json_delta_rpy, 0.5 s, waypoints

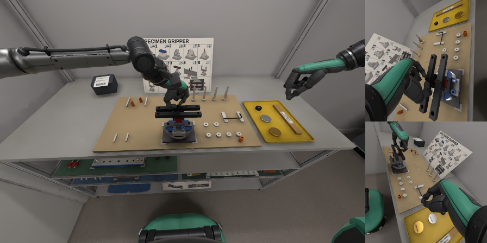R 475 -398 204, -24 25 -94, 72 70 0, 0, tips 10 46 123, 21 48 123, 6 44 68, -10 41 60, -22 41 54. L 498 -3 152, -3 6 -100, -64 76 7, 5, tips 17 -32 106, 18 -61 108, 7 -44 72, -10 -40 63, -22 -40 56. Base. Head -3 40. Camera 145 -5 458, 67 -4 -74, -5 -100 1

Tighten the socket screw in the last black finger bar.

{"right": {"position": {"x": 0.2, "y": 0.1, "z": 0.1}, "thumb": {"thumb_x": 1.2, "thumb_y": 0.0, "thumb_z": 0.1}, "index": {"index_x": -0.1, "index_y": -0.2, "index_z": -0.1}, "middle": {"middle_x": 0.0, "middle_y": 0.0, "middle_z": -0.7}, "ring": {"ring_x": -0.1, "ring_y": 0.0, "ring_z": 0.0}, "little": {"little_x": 0.5, "little_y": 0.1, "little_z": -0.2}}, "left": {"position": {"x": -2.8, "y": -0.8, "z": 1.0}, "rotation": {"roll": -0.6, "pitch": -0.3, "yaw": 61.4}, "thumb": {"thumb_x": 0.5, "thumb_y": 0.0, "thumb_z": 0.0}, "index": {"index_x": -0.2, "index_y": 0.5, "index_z": -0.1}, "middle": {"middle_x": -1.0, "middle_y": 0.0, "middle_z": 1.9}, "ring": {"ring_x": 0.0, "ring_y": 0.2, "ring_z": 2.9}, "little": {"little_x": 0.5, "little_y": -0.1, "little_z": 2.0}}}
